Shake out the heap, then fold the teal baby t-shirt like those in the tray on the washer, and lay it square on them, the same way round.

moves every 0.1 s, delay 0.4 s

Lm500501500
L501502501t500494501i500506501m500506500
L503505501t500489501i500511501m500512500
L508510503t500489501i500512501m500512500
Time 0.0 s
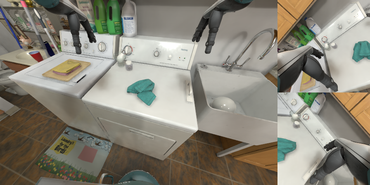C547 R559532341500600500508500600096t515488623i521606624m504606625e609517276 L451535345500600500492500400096t515512623i521394624m504394625e393521288

L513516505t500487500i500512500m500512500
L517523507t500488500i500511500m500512500
L519528508t500488500i500511500m500512500
L521531508t500496500i500502500m500502500
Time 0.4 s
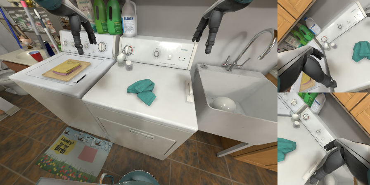C547 R559532341500600500508500600096t515488623i521606624m504606625e609517276 L452536345500600500492500400085t515504624i521404626m504403625e393522288

L521532508t500485499i500509499m500504499
L520532508t500497500i500503500m500503500
L520533508t500492499i500506499m500505499
L520533508t500503500i500499500m500502500e511510509
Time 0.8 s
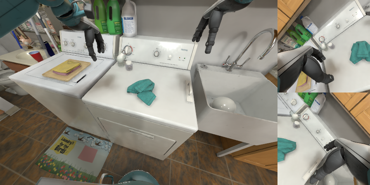C547 R559532341500600500508500600096t515488623i521606624m504606625e609517276 L459546348500600500492500400057t515490624i521417626m504417625e396525292

L519533508
L518533508m500500501
L517534507
L516534507t500501500
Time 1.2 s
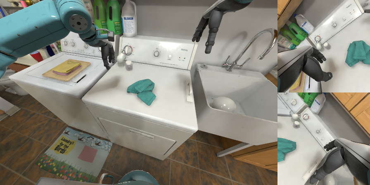C547 R559532341500600500508500600096t515488623i521606624m504606625e609517276 L468560352500600500492500400045t515482624i521423625m504421625e401530296

L517534507
L516535507
L515535506e513515506
L514533505e512513505
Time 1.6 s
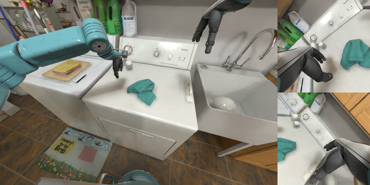C547 R559532341500600500508500600096t515488623i521606624m504606625e609517276 L476574355500600500492500400049t515485624i521421625m504421625e406536300

L511528505
L508521503
L505513502
L503507501
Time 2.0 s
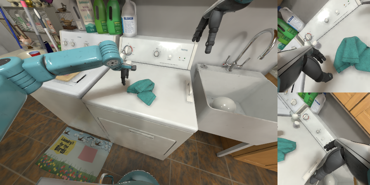C547 R559532341500600500508500600096t515488623i521606624m504606625e609517276 L482589357500600500492500400049t515485624i521421625m504421626e412543303

L501503501
hold
hold
Lt500499500m500501500
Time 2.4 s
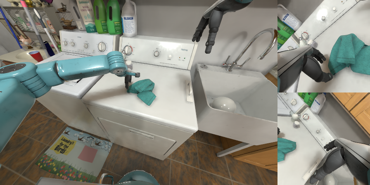C547 R559532341500600500508500600096t515488623i521606624m504606625e609517276 L486597359500600500492500400049t515485624i521421625m504421626e416547304

L500502500i500501500m500502500
L500504500t500491499i500505499m500503499
L500508499t500498500i500502500m500502500
L500510499t500496500i500502500m500502500
L500512499t501485498i500510499m500506499
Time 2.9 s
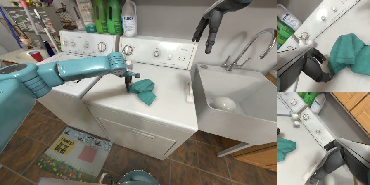C547 R559532341500600500508500600096t515488623i521606624m504606625e609517276 L486597359500600500492500400049t515485624i521421625m504421625e416548304

L500512500t500499500i500501500m500501500
L500512499t501490498i500507499m500505499
L500512499t499508501i500496501m500499501
L500512499
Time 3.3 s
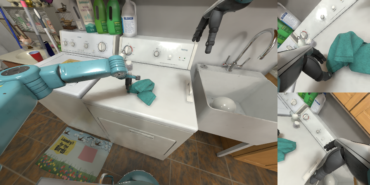C547 R559532341500600500508500600096t515488623i521606624m504606625e609517276 L486601359500600500492500400040t515480624i521424625m504424625e416549304

L500511499i500496501
L500509499m500499500
L500506500
L500504500
